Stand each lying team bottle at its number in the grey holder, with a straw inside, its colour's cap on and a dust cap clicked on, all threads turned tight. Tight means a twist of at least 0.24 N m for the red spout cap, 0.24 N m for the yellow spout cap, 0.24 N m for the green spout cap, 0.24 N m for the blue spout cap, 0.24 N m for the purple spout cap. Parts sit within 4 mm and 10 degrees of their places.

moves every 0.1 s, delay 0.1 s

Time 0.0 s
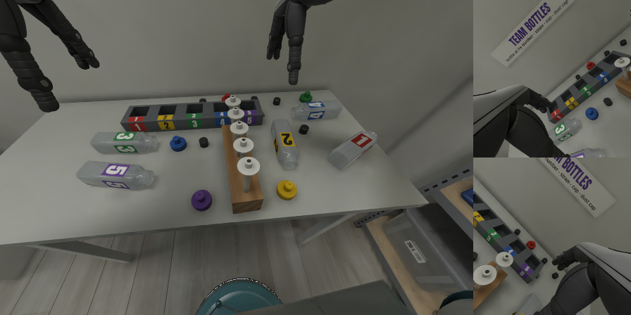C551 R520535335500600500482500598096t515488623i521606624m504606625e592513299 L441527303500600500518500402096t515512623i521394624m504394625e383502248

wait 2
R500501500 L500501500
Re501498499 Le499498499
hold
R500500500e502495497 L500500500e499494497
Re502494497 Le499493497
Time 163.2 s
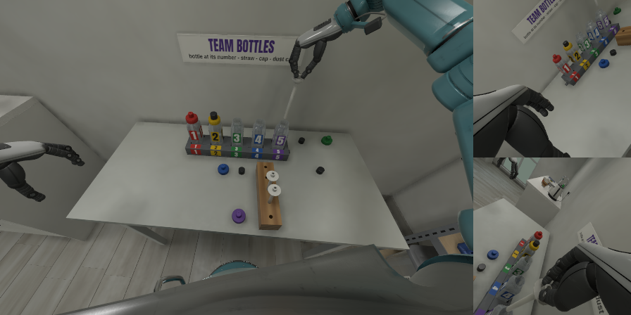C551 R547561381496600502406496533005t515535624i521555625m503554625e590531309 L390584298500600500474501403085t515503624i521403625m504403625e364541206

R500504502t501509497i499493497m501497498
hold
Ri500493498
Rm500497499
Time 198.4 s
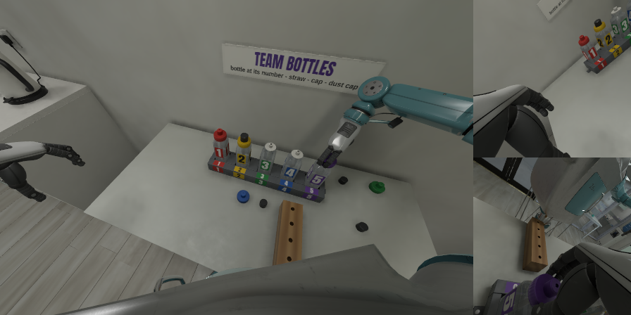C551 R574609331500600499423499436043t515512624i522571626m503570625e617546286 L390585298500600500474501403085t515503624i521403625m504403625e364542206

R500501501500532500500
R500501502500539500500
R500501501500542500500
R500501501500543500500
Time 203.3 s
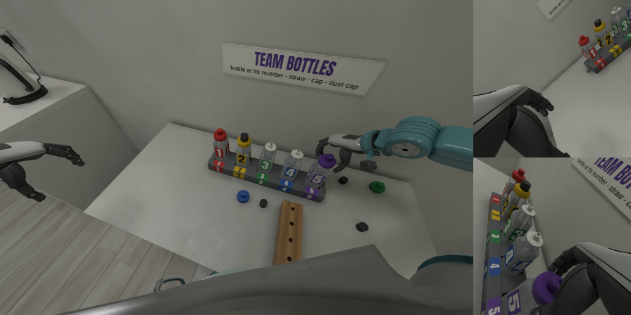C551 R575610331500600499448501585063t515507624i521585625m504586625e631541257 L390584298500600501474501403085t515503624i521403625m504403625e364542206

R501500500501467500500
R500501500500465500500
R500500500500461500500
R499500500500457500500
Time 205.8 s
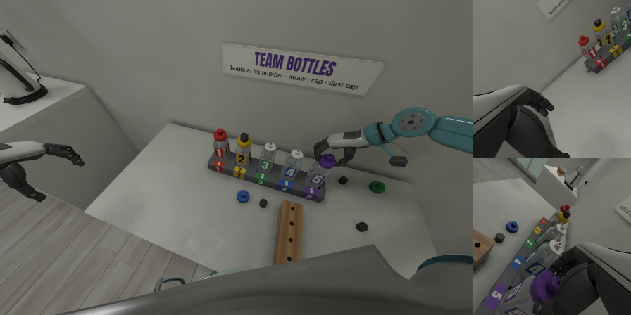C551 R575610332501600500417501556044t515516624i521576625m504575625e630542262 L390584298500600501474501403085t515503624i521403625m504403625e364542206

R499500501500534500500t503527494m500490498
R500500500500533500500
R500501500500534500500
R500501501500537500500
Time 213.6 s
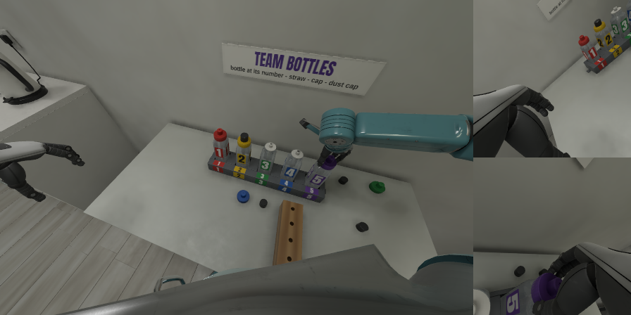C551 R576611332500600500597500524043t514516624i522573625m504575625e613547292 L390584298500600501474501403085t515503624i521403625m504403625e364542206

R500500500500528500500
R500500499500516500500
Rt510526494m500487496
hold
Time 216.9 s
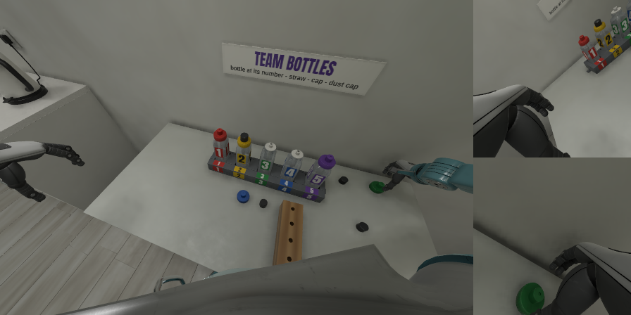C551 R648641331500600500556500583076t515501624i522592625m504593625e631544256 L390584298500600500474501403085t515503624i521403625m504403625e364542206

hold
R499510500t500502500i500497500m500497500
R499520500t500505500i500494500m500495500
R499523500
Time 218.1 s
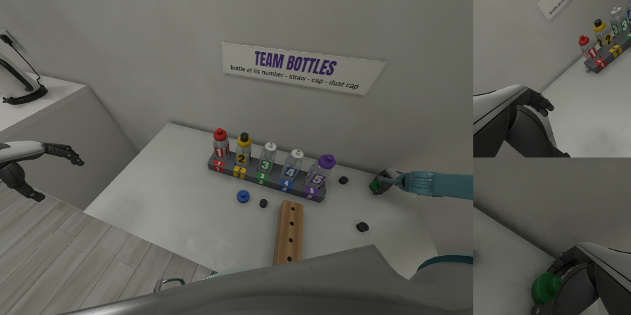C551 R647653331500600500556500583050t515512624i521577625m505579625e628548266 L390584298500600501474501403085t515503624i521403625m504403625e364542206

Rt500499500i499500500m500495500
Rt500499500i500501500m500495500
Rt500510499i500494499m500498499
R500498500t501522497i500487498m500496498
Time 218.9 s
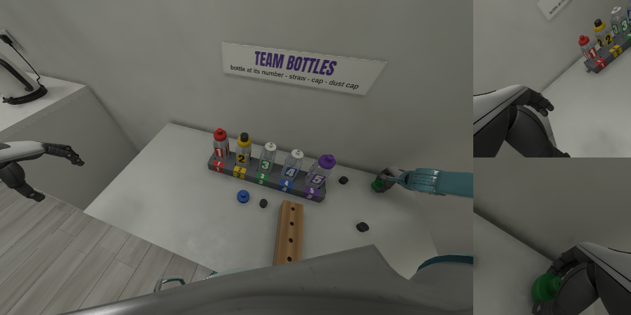C551 R647647331501600500555499583044t515516624i521574625m504575625e630545259 L390584298500600500474501403085t515503624i521403625m504403625e364542206

R499471499500497500500
hold
R500500500
hold
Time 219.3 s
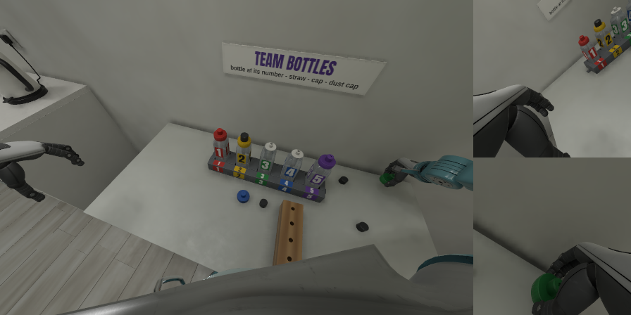C551 R647637331501600500553499585044t515515624i521573625m504575626e631543253 L390584298500600501474501403085t515503624i521403625m504403625e364542206

R500496500500499500500
R497477501501494500500
R494458501501489500500
R491450501501485500500
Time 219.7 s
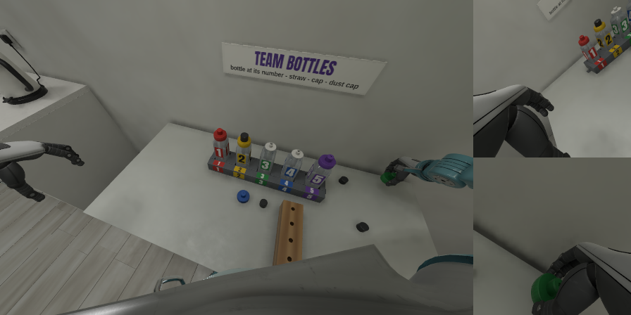C551 R646630331501600501548499588044t515515624i521573625m504575626e632540247 L390584298500600500474501403085t515503624i521403625m504403625e364542205

R488450502501482500500
R483453503501480500500
R478456504501480500500
R472461505500481500500
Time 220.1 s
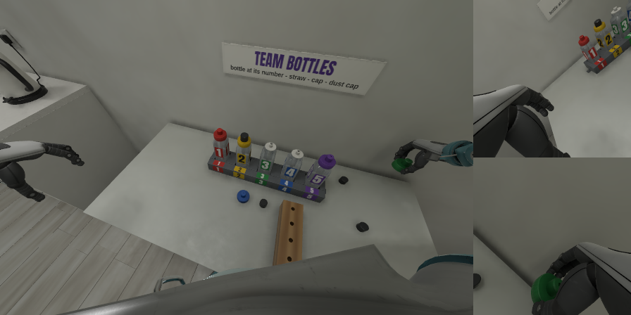C551 R640609332500600503523497597044t515515624i521573625m504575626e632535239 L390584298500600501474501403085t515503624i521403625m504403625e364542206

R467466506500481500500
R462473507500481500500
R458481508500481500500
R455489508500481501500
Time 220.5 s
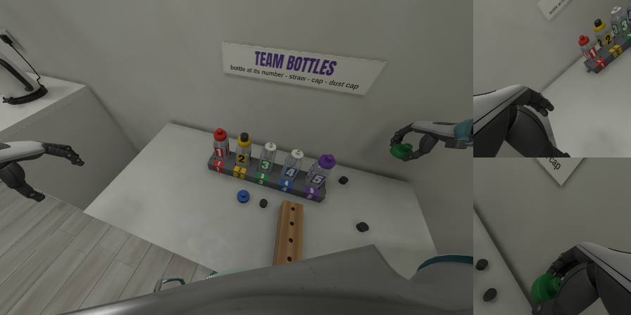C551 R625596334500600503495497600044t515515624i521573625m504575626e632535239 L390584298500600500474501403085t515503624i521403625m504403625e364542206

R454494508500481501500
R453497509501481500500t500527494
R453499508500482500500
R453500508500482500500
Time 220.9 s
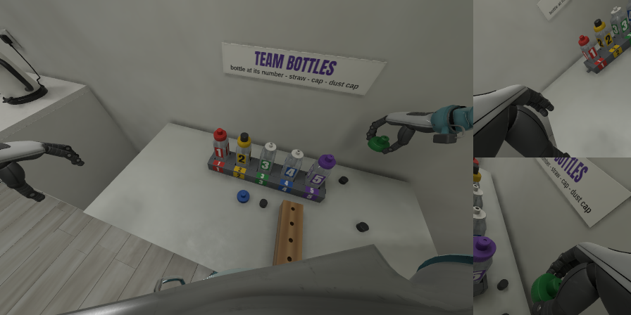C551 R604593338499600503467497594044t515515624i521573625m504575626e632536246 L390584298500600500474501403085t515503624i521403625m504403625e364542206

R454499508500481500500
R454500507499481500500
R454500507499481500500
R455501507500481500500
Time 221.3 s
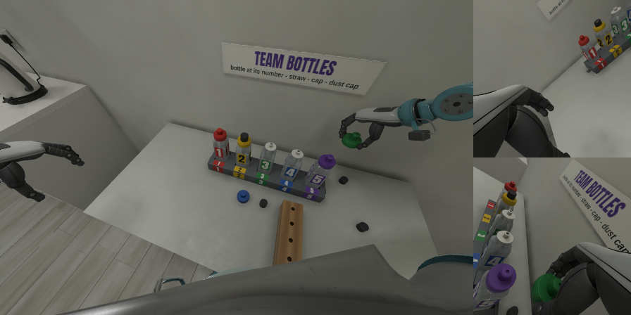C551 R584593341498600502442498581044t514515624i521573625m504575626e630539259 L390584298500600500474501403085t515503624i521403625m504403625e364542206

R455501506500481500500
R455502506500482500500e489505534
R455502506500482500500
R455501506500481500500
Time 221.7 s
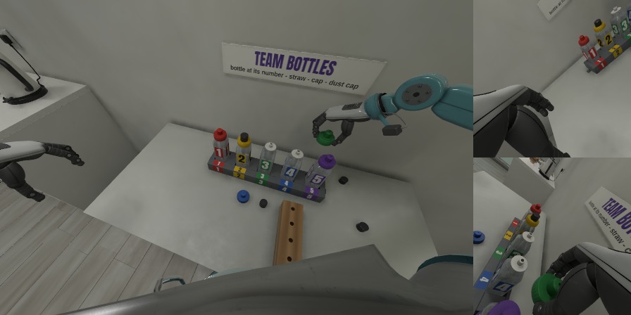C551 R565594344499600501422498562044t514515624i521573625m504575626e625542273 L390584298500600500474501403085t515503624i521403625m504403625e364541206

R454503505499481499500
R451504506500483499500
R450505506500485499500
R453506505500490500500
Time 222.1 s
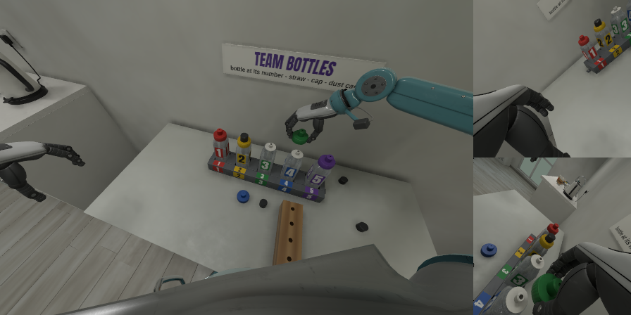C551 R544596346500600500408500539044t514515624i521573625m504575626e615546289 L390585298500600500474500403085t515503624i521403625m504403625e364542206

R459507505500494500500t502527494e476503526
R472510503
R485510502501498500500
R494508500500490501500
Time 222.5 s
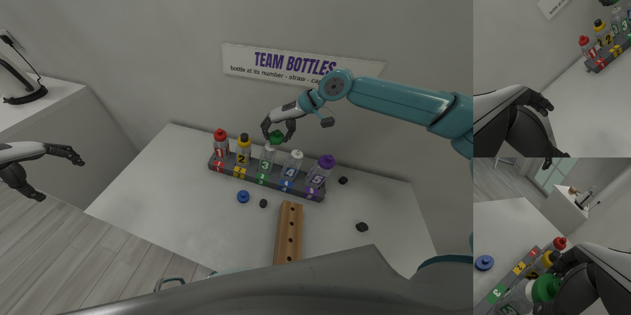C551 R529599348500600500405500531044t514515624i521573625m504575626e607548297 L390585298500600500474501403085t515503624i521403625m504403625e364542206

R499503501500480500500
R500500501500468500500
R500500500500459500500
R500500500500459500500
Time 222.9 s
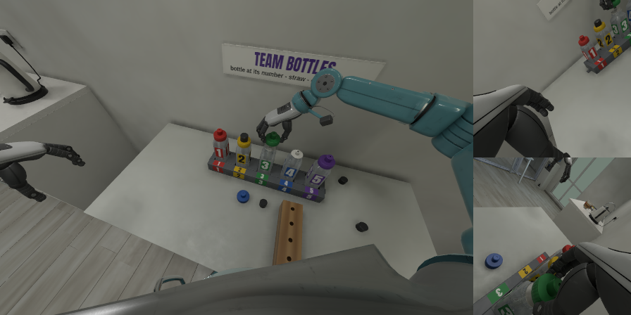C551 R528601348500600500400500495044t514515624i521573625m504575626e600551303 L390585298500600501474501403085t515503624i521403625m504403625e364542206

R500500500501466500500
R499500500501480500500
hold
hold
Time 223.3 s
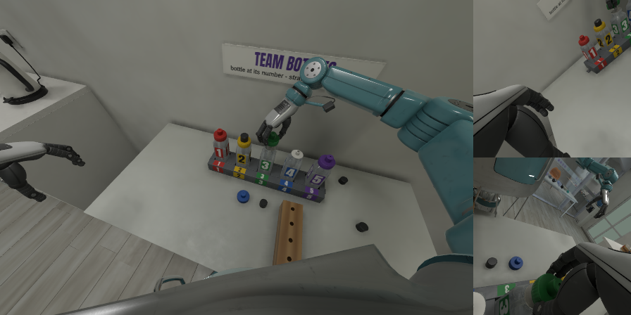C551 R528601348500600500410500456044t514515624i521573625m504575626e593552307 L390585298500600500474501403085t515503624i521403625m504403625e364542206

R501500500
hold
hold
R501501499499500500500e501497500
R502503497498500500500
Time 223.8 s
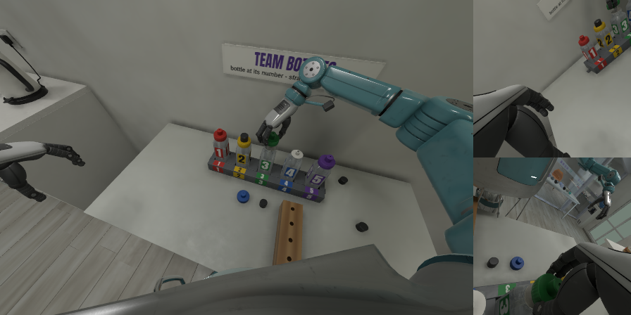C551 R528601348500600500410500456044t514515624i521573625m504575626e593552307 L390585298500600501474501403085t515503624i521403625m504403625e364542206

R501507498t503527494m501489497
R500512499
R500514500
R500514500
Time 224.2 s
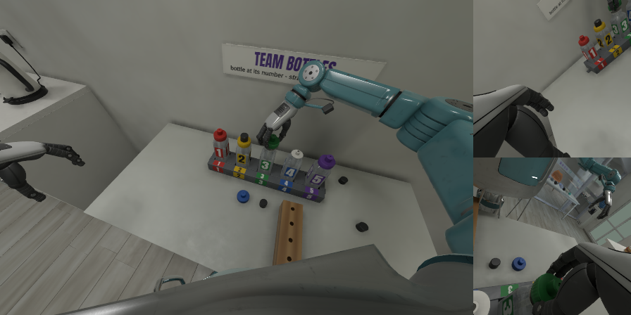C551 R529604347500600499410499456044t515515624i521573625m504575626e593552307 L390584298500600501474501403085t515503624i521403625m504403625e364542206

R500513500
R499510500500502500500
R500507500500513499500
R500507500500526499500
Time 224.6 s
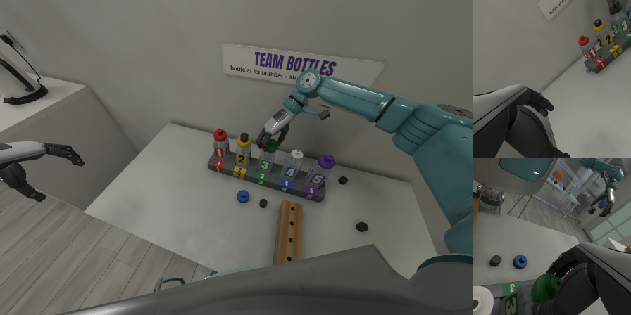C551 R528608347499600499410499457043t516515624i521573625m505574625e593554307 L390584298500600501474501403085t515503624i521403625m504403625e364542206

R501507501500538499500e528496482
R500506501500546499500e529492481
R499505501500545500500e524492483
R499501500500541501500e517492487
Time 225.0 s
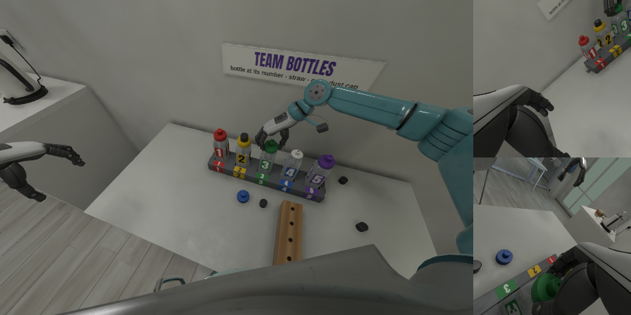C551 R528609347500600499401501515044t516515624i522573625m505575625e605552299 L390584298500600500474501403085t515503624i521403625m504403625e364542206

R500501500500538500500
R500501500500536500500
R500501501500537500500
R500501501500540500500
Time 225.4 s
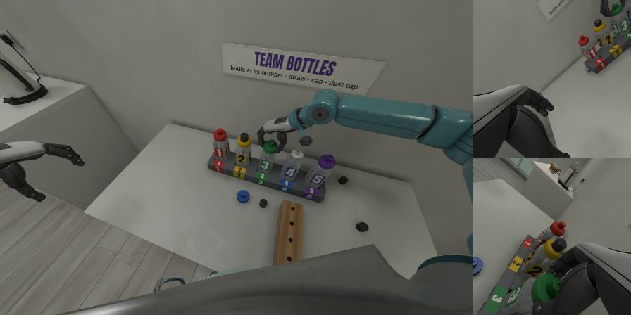C551 R527609347500600500424500565044t515515624i522573625m505575625e608551296 L390584298500600501474501403085t515503624i521403625m504403625e364542206

R500501501500544500500
R500501502500549500500
R501502502500552500500
R501502502500553500500e464512522
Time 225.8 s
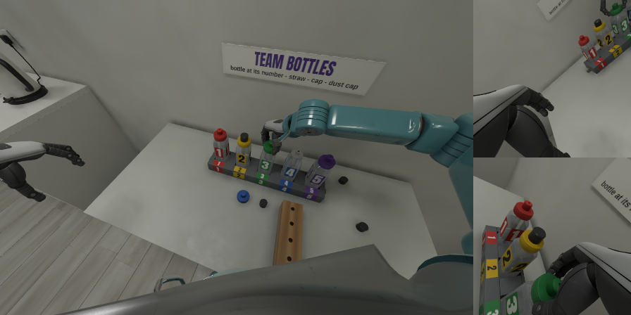C551 R527609348499600500472500596044t515515624i522573625m505575625e604554299 L390584298500600501474501403085t515503624i521403625m504403625e364542206

R501502501499553499500
R502502501499553499500
R502502500499553499500e456503520
R502502499499552499500e458487520
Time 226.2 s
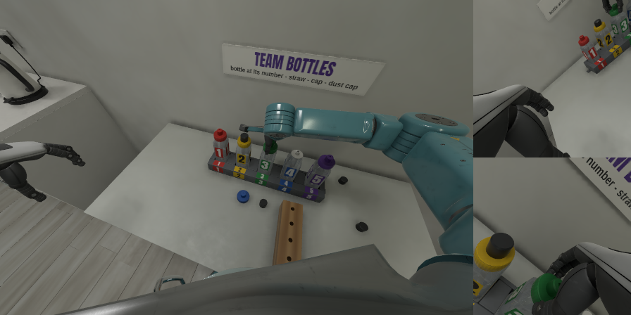C551 R528610349499600501556500583044t516515624i522573625m505575625e583560310 L390585298500600500474501403085t515503624i521403625m504403625e364542206

R502502499499552499500e459477518
R502502499499552499500e462473515
R502502499499546499500e468478510
R501501499499536499500e478486505
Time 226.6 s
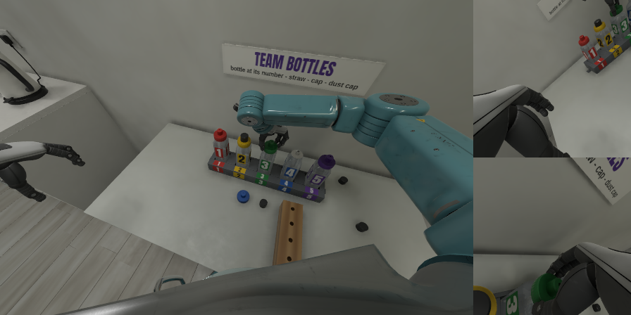C551 R529610349500600502597499522044t515515624i522573625m505575625e568550316 L390584298500600500474501403085t515503624i521403625m504403625e364541206

R501501499499521500500
hold
hold
hold
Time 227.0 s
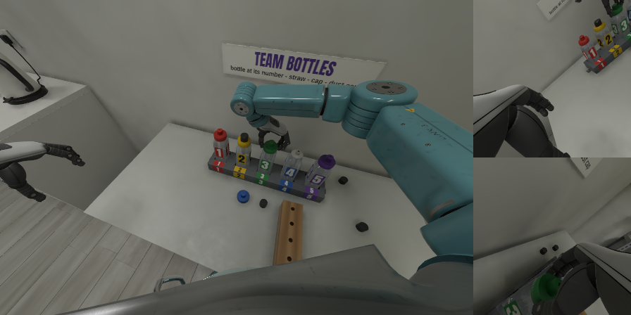C551 R529610349501600501600499497044t515515624i522573625m505575625e565549316 L390584298500600500474501403085t515503624i521403625m504403625e364542206

R499501499499499500500t501521496i499487497m500493498e498495501
R499501499499497500500t500507499i500496499m500497499e499492501
R500500498t500499500i500501500m500501500e500493501
R500500498499497500500t500499500i500501500e501492500
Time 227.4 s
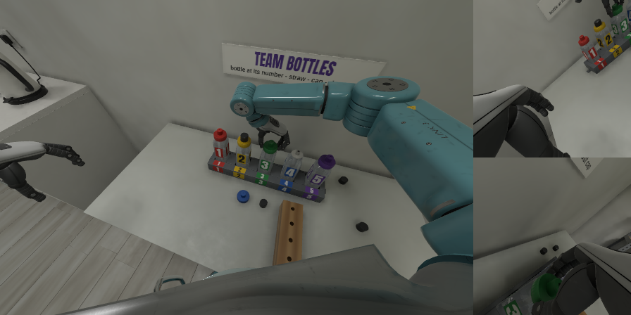C551 R529610349501600501600499499045t516514624i522573625m505575626e565546317 L390584298500600501474501403085t515503624i521403625m504403625e364542206

R499499499499487501500t500499500i500502500m500502500e505488500
R499499499499474501500t500498500i500502500m500503500
R500499500500462500500t500495500i500507500m500506500
R499500500500453500500t499493500i500510500m500509500e527486495
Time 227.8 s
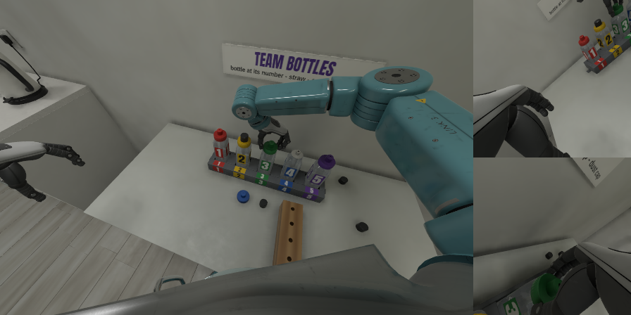C551 R529609348500600500598500518049t516512624i522575625m505577626e567543317 L390585298500600501474501403085t515503624i521403625m504403625e364542206

R499500500500449500500t499495500
R499499499500449500500t500499500
R500499499500449500500t500501500i499502500e539489486
R500500500499449500500
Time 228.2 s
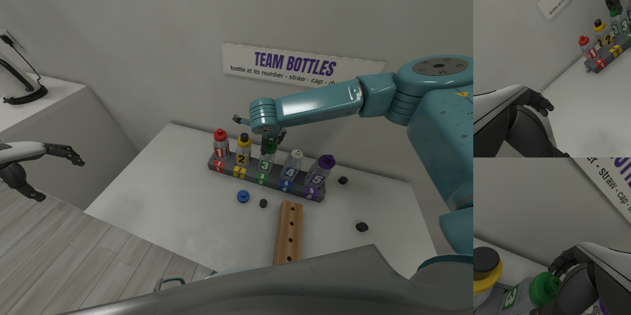C551 R528609348501600500561499579064t515506624i522585625m505586626e580538314 L390584298500600501474501403085t515503624i521403625m504403625e364542206

R500500500499449501500e542493479
R500500499500449501500
R500500499500449501500e531494479
R500500500500451500500
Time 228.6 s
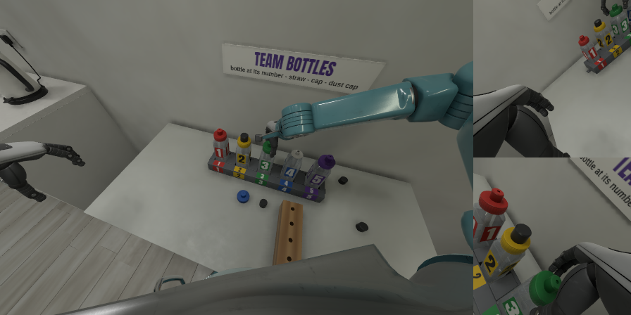C551 R528610348501600500479500598064t515507624i521586625m505586626e600534303 L390585298500600501474501403085t515503624i521403625m504403625e364541206

R500500501500457501500
R501500501499462501500e510498492
R501499501500468501500
R500499501501473500500
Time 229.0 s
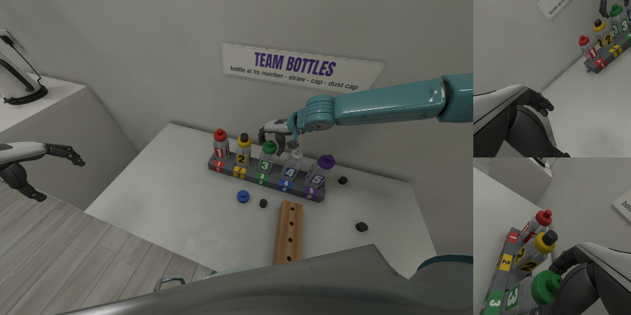C551 R528610348501600499430501572064t515507624i521586625m505586626e604532300 L390585298500600501474501403085t515503624i521403625m504403625e364542206

R500500501501476500500
R500500500500475500500
R500500500499472500500
R500500500500467500500
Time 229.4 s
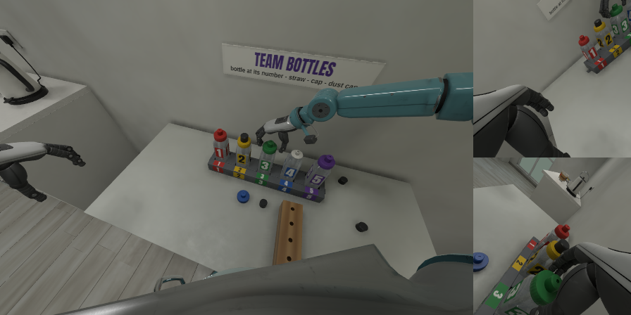C551 R528610348501600500409500541064t515507624i521586625m505586626e604534301 L390585298500600501474501403085t515503624i521403625m504403625e364542206

R500501499500459500500
R500500499500454500500
R499500499500457501500
R500500500500465500500e474506515
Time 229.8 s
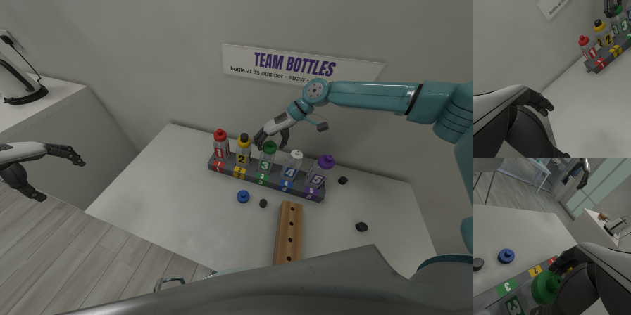C551 R528610348500600500403500477064t515507624i521586625m505586626e595544307 L390585298500600500474501403085t515503624i521403625m504403625e364542206

R500500500500479500500
hold
hold
hold
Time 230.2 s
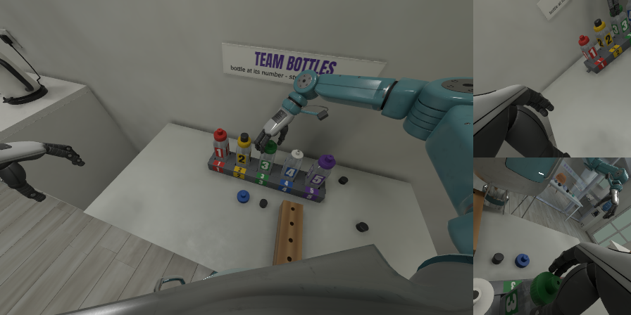C551 R528609347500600499412499452064t515507624i521586625m505586626e590544309 L390584298500600500474501403085t515503624i521403625m504403625e364542206

hold
hold
R500500500501501500500t500505500i500495500m500495500
R500501499501502500500
Rt500505500i500495500m500495500
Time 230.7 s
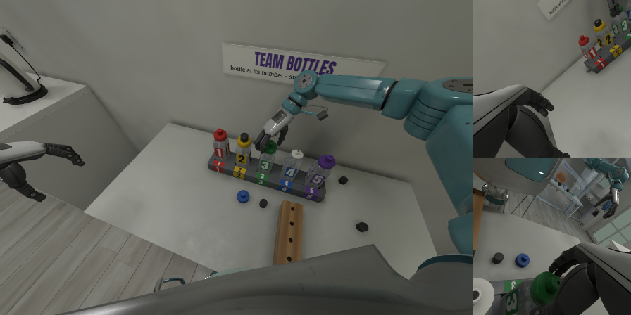C551 R528609348500600500411500454059t515509624i521583625m505584626e591544309 L390584298500600501474501403085t515503624i521403625m504403625e364542206

R499500500t500504500i500495500m499495500
Rt500504500i500495500m499495500
Rt500504500i500495500m500494500
Rt500504500i500495500m500494500
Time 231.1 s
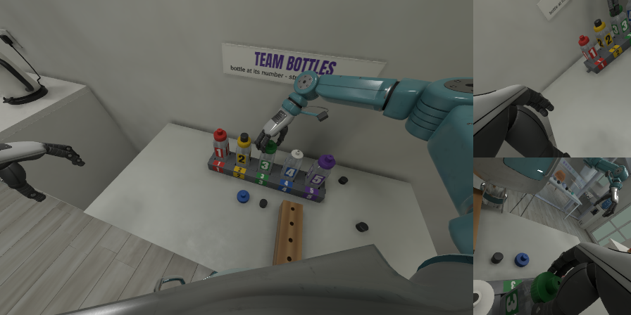C551 R528609347500600500411500454049t515514624i521578625m504578626e591544309 L390584298500600500474501403085t515503624i521403625m504403625e364542206

R500500500500502500500t500501500i500499500m500499500
R500500500500513500500t500511499i500494499m500498499
R500501500500525499500t501521496i500488498m500495498
R500501500500537500500t502528494i500484496m500491497e525489485
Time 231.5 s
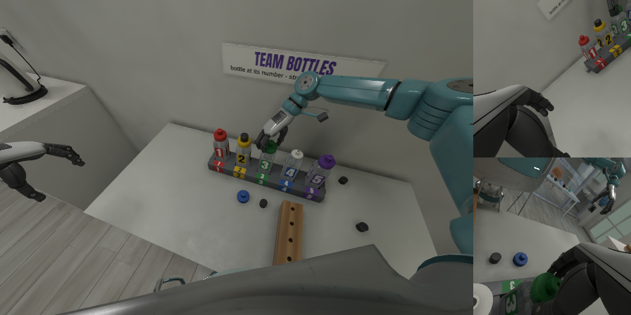C551 R528609347500600500408500461047t515514625i521576625m504576626e593544308 L390584298500600500474501403085t515503624i521403625m504403625e364542206

R500501500500544500500t503526494
R500500500500543500500t503527494i499482496m501489497
R500500500500537501500
R500500500500531501500
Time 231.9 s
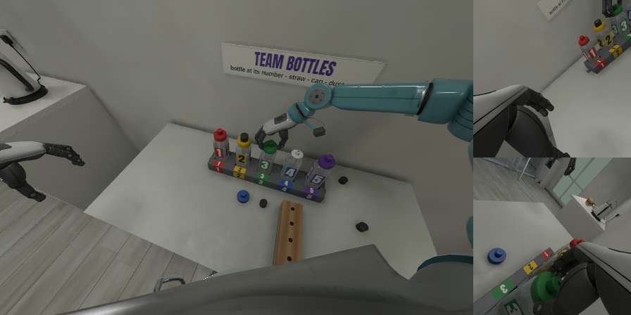C551 R528610348501600500403501526044t515516624i521575625m504575625e604536301 L390584298500600501474501403085t515503624i521403625m504403625e364542206

R500500500500527500500
R499500500500526500500e500494499
R499501500500526500500
R500501500500530500500
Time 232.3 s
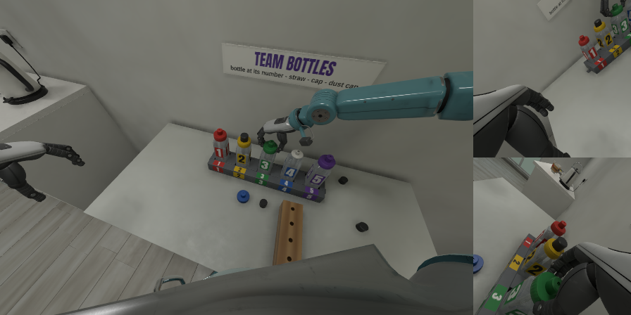C551 R528610348501600500418501558044t515516624i521575625m504575625e604532300 L390585298500600501474501403085t515503624i521403625m504403625e364542206

R501501500500535500500
R500501501500543501500
R500501502500549501500e479509516
R500501502500551500500
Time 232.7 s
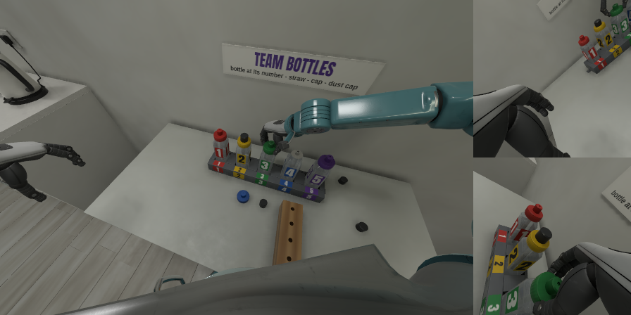C551 R528610348501600500457500590044t515516624i521575625m504575625e603537302 L390585298500600500474501403085t515503624i521403625m504403625e364542206

R501501501500552499500
R501501500500552499500t504528493e459507522
R501501500500552500500e456503520
R501501500500552500500
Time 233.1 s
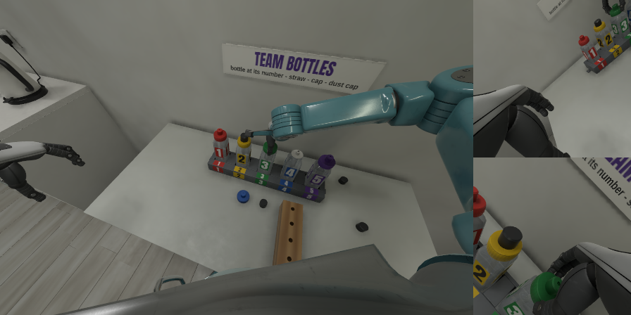C551 R528610348500600500540500592044t515516624i521575625m504575625e584540312 L390585298500600501474501403085t515503624i521403625m504403625e364542206

R501501500500553499500e460510513
R501501500499552499500e462505510
R500501499499550499500e461492508
R500501499500544500500e468485505
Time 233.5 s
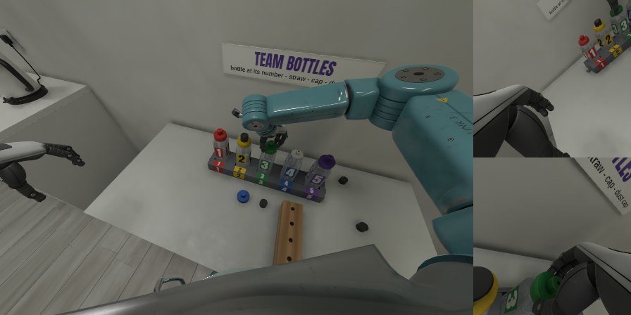C551 R528610348500600500593500538043t516517624i521575625m504575625e568541317 L390584298500600500474501403085t515503624i521403625m504403625e364541206

R500501499501535500500e476489503
R501501500500520500500
hold
R500501500500501500500
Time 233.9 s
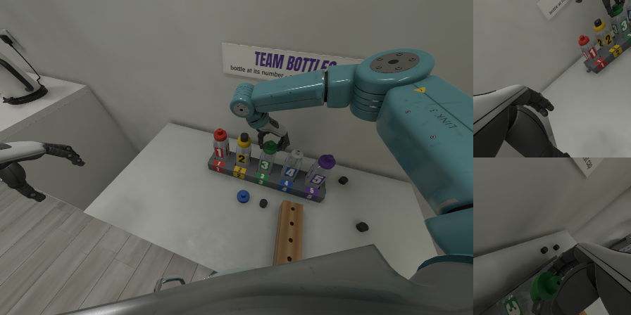C551 R528610348500600500600500496043t516517624i521575625m504575625e562538317 L390584298500600500474501403085t515503624i521403625m504403625e364542206

hold
hold
R500501500500498500500t502521496i499486497m500493498
R500501500500497500500t500507499i500495499m500497499
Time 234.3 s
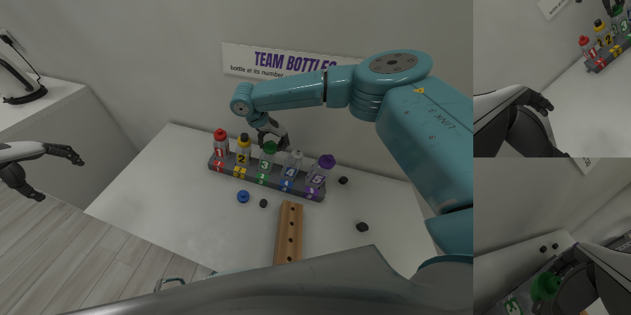C551 R528610348500600501600500497044t517516624i521575625m504575625e562538317 L390584298500600501474501403085t515503624i521403625m504403625e364542206

Rt500499500i500501500m500501500
R500500500500497500500t499499500i500501500
R500500500500486499500t500499500i500502500m500502500
R500500500500473499500t500499500i500502500m500503500
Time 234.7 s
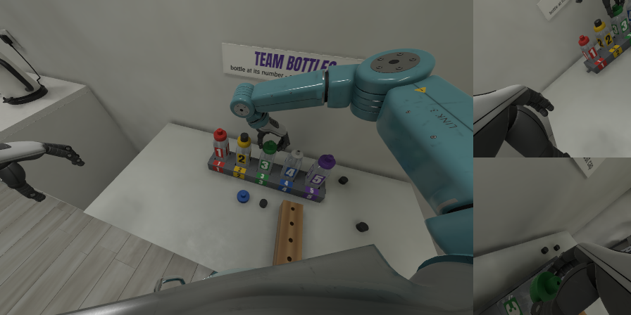C551 R528610348501600501600499507048t517514624i521577625m504577625e563537317 L390584298500600500474501403085t515503624i521403625m504403625e364542206

R500500500500461500500t499495500i500506500m500506500e518487497
R500500501500452500500t499493500i500509500m500508500
R500499500500448500500i500506500
R499500499500447500500t499497500m500504500e535486490
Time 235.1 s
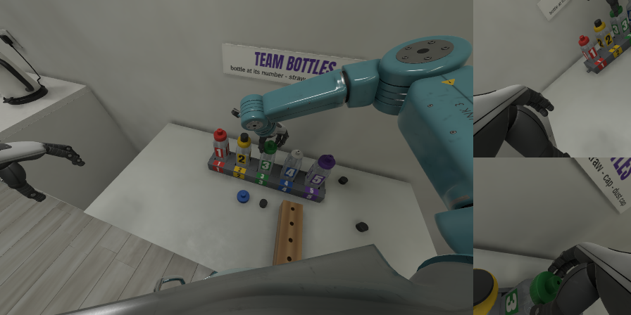C551 R528610348501600501580499560060t516509624i521585625m504583625e569533316 L390584298500600501474501403085t515503624i521403625m504403625e364542206

R499500500500447500500
R499499500499448500500t499500500
R500499499499448500500e548502479
R500500499500447500500t500501500e546509477
